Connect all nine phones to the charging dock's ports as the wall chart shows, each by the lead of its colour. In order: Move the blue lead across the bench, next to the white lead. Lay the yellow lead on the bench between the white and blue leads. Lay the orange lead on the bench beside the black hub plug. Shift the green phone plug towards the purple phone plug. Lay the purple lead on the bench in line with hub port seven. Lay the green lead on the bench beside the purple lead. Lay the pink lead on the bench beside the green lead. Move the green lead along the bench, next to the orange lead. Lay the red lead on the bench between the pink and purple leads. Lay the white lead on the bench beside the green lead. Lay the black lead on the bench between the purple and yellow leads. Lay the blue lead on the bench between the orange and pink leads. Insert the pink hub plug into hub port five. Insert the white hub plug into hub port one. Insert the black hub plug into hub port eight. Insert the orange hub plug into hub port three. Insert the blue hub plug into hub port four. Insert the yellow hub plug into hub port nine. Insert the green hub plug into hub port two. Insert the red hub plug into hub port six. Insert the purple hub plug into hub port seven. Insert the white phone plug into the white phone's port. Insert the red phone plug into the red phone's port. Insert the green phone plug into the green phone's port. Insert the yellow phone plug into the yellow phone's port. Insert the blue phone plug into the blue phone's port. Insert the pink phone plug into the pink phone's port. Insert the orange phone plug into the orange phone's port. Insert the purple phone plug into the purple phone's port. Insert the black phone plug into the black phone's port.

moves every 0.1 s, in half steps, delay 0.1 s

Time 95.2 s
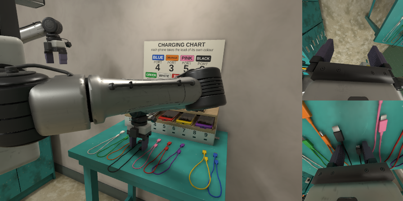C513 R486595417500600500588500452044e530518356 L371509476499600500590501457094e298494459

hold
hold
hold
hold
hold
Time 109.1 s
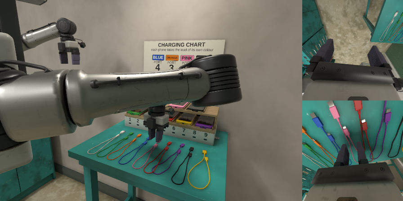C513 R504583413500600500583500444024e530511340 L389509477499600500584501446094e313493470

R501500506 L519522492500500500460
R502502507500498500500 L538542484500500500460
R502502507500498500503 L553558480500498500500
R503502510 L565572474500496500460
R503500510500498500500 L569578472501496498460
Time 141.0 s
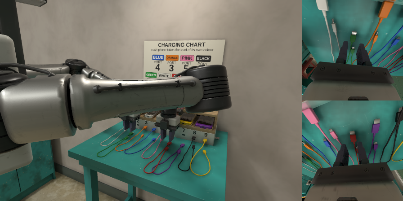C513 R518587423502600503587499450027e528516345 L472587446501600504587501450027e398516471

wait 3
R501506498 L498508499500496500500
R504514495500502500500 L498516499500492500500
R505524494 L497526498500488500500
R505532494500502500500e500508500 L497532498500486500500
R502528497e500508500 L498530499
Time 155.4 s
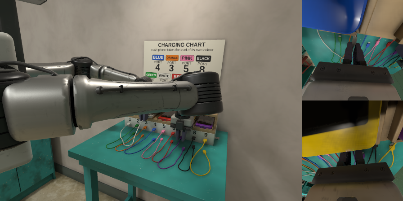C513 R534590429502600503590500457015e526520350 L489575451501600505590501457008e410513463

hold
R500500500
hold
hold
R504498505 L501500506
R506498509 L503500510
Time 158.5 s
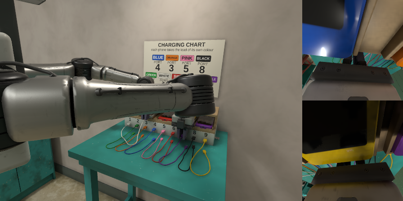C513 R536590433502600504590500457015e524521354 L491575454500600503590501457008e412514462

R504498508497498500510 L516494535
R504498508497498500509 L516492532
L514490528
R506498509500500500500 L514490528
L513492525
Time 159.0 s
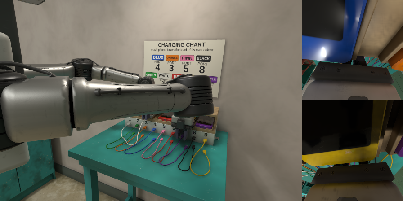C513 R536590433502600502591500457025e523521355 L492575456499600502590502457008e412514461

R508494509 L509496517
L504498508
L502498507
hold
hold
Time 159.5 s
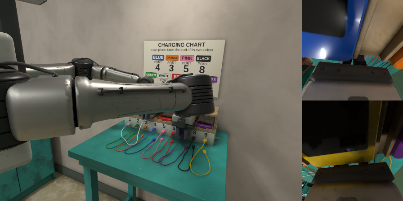C513 R537589434502600503590500457024e524521355 L492575456501600504590501457008e411514462

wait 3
R502498504
R504498505
hold
hold
L504498505
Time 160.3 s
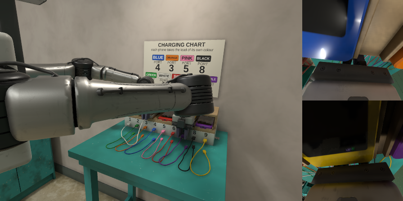C513 R537589434502600503590500457024e523522355 L492575456501600504590501457008e411514462

hold
L502498504
L500500497
L498500496
L498500496
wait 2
L500500503
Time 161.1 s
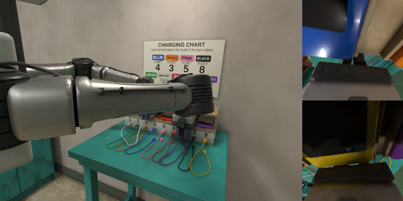C513 R537589434502600503590500457024e523522355 L491575455502600505590501457008e411514462

L504498505500500500510
L504498505500500500509
hold
hold
hold
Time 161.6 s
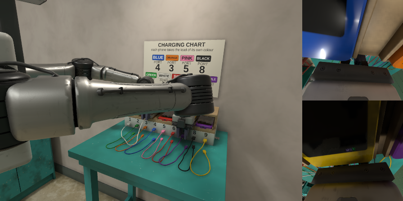C513 R537589434502600503590500457024e523522355 L492575456501600505590501457017e411514462

hold
hold
hold
hold
R498500496
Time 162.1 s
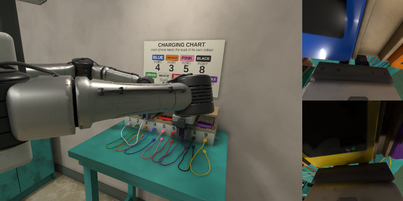C513 R537589434502600503590500457024e523522355 L492575456502600505590501457017e411514462

R494500491
hold
R500500497
hold
hold
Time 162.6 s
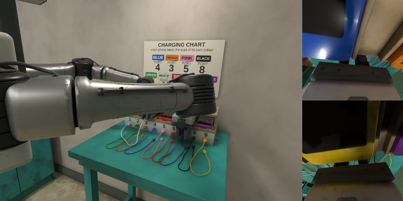C513 R536589433502600503590500457024e524521354 L492575456502600505590501457017e411514462

hold
hold
R498502499
hold
R500502497
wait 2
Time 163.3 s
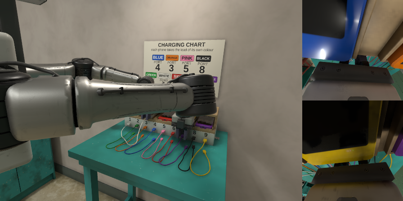C513 R536590433502600503590500457024e524521353 L492575456502600505590501457017e411514462

R500500500500500500476
hold
R502498501
hold
hold
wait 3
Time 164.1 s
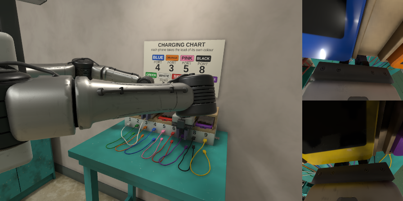C513 R536589433502600503590500457019e524521353 L492575456502600505590501457017e411514462

R500500500
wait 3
R504498508
R506496515
R510496520e489494521
R510494523e490498520
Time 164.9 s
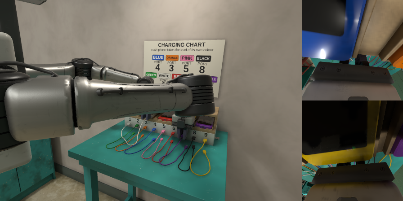C513 R537589433501600502590500457015e523522355 L492575456501600505590501457017e411514462

Re494502511
Le501494498
R506498512
R502500504
hold
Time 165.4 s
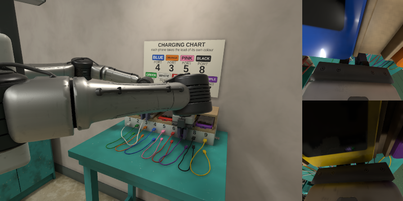C513 R537589433501600501590500457015e523521356 L491575455501600505590501457017e411513462

hold
L499500502
hold
R502500504
R500500500
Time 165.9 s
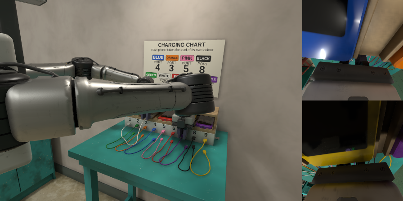C513 R537589433502600502590499457015e523521355 L492575456502600505590501457017e411513462

R498500496
hold
hold
hold
R500500500
R500500503500500500510
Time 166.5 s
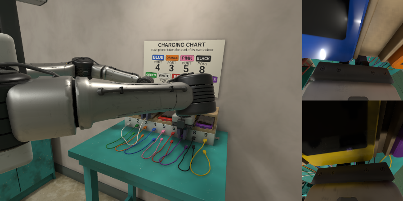C513 R537589433502600503590500457015e524521354 L492575456502600505590501457017e411513462

R502500504500500500509
hold
hold
hold
R500500500
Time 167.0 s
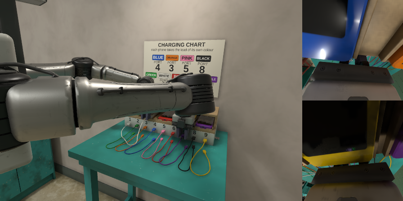C513 R537589434502600503590500457024e523521355 L492575456502600505590501457017e411513462

hold
hold
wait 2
R498492496 L498490496
R495486494500498500476 L493480490500500500483
R490476490500496500500 L477470485500496500500
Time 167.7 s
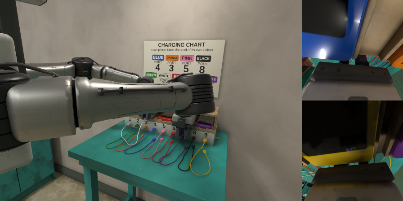C513 R537589434502600503590500457024e524521354 L492575456502600505590501457017e411513462

R481472488500494500500 L459474484500492500500
R473474489503490500500 L449512494500490500500
R467484490503488500500e508482483 L449554501499488502500
R465502493500488500500e502488494 L466578502499490502500
R465520496500490500500 L487576500500494500500
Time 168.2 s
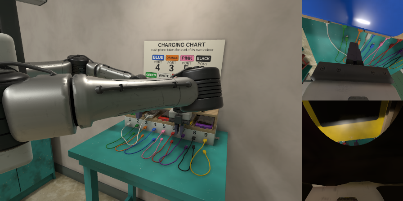C513 R531583431502600505593500464007e526516350 L482575454501600505593501463000e403512468

R477530497500494500500 L498564496
R489530494500498500524 L496548492500498500524
R494524491 L491532486
R491522488 L485522481
R487516487 L481514473e495496504
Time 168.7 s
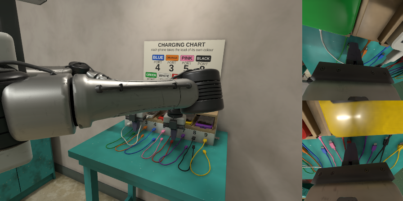C513 R526589429502600505595499468000e526518349 L479590452501600505594501466000e403520468

R485512486 L480508470
R487508490 L485502476
R490504493 L489500484
R492502497
hold
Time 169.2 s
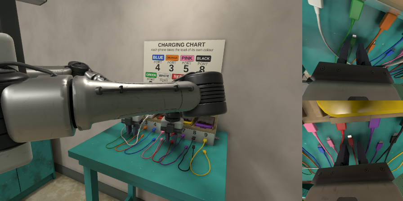C513 R523592426502600505595499468024e527519347 L475592446501600505594501466024e402519469

R500500500 L500500500
hold
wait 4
R500504500500498500496 L499504502
R503510500 L500508503500502500500
R503512500 L500512503
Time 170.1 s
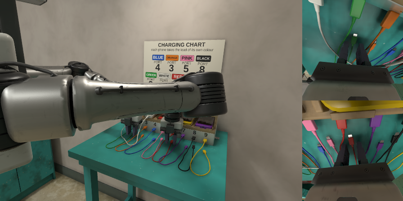C513 R523593426502600505595499469024e527520347 L475593446501600505594501466024e402519469

R500510500 L499510502
R500506500 L499506502
R500504500
hold
R500500500500500500480 L501500498500500500476
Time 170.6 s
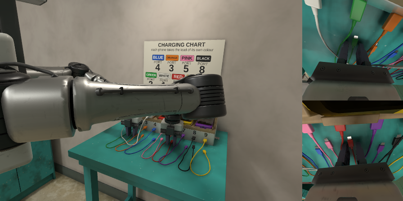C513 R523595426502600505595499469020e527521347 L475595446501600505594501465024e402521469

hold
L500500500
hold
hold
hold
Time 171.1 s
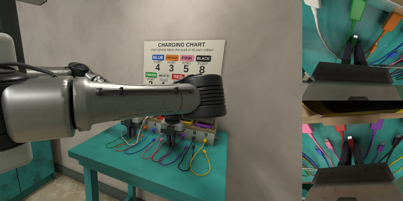C513 R523595426502600505595499469011e527521347 L475595446501600505594501465011e402521469

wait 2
R500488500 L500488500
R497472500 L499472502500502500500
R491446506500506500500 L494448505500504500500
R479426511500512500500e498456503 L486428512500508500500
R453424525500514500500e489450521 L468420528500510500500
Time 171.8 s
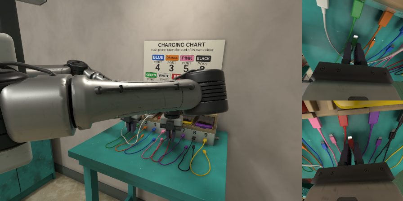C513 R522587427502600505594499466011e527518347 L474587446502600505593500463011e400517470

R435436539500516500500e480458535 L452430546499510502500
R444464550500512500500e474480551 L463460558499508502500
R470484555 L486486557
R496498542499502502500 L507500543500502500500
R508500529 L512500530
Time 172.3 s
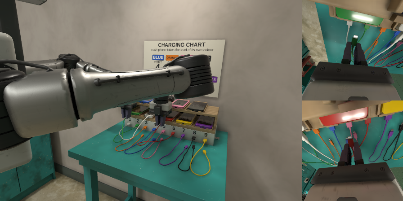C513 R510575438503600504591499458011e522510356 L467575459501600505590501457011e389510475

R510502520 L510502520
R507500518 L506502515
L504500508
hold
hold
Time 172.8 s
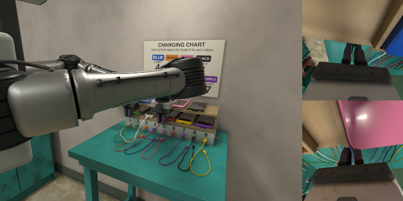C513 R512575443502600504590500457011e519512361 L469575463502600505590501457011e389511475

R500500500 L500500500
hold
hold
R502500504 L502500504
R504500508 L502502507
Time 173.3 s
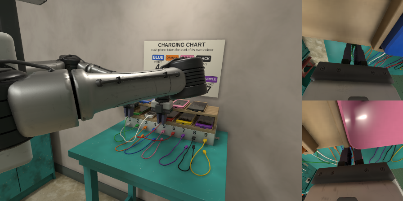C513 R512575443502600504590500457011e519512361 L469575463502600505590501457011e390511475

R506500512 L504500511
R507498513 L506500515e505492496
R509498517 L508498519e505492496
R511496521 L512498524e504500498
R512496524 L514496528
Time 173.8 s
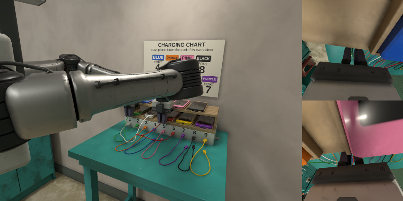C513 R513575444502600503590500457011e518512363 L469575464501600504590501457011e390510474

R513496525 L514496534
R513496525504500498500 L516494532
L511494521
R507496513 L508496516
R505498506 L506498509
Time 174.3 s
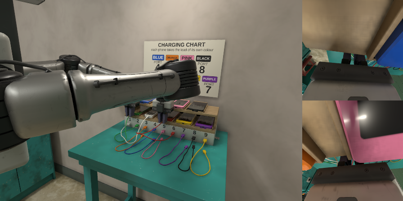C513 R513575445502600503590499457011e517513365 L470575466500600503590501457011e391510474

R504498505 L504498508
hold
hold
R502500501 L500500503
R498500496 L498500496
hold
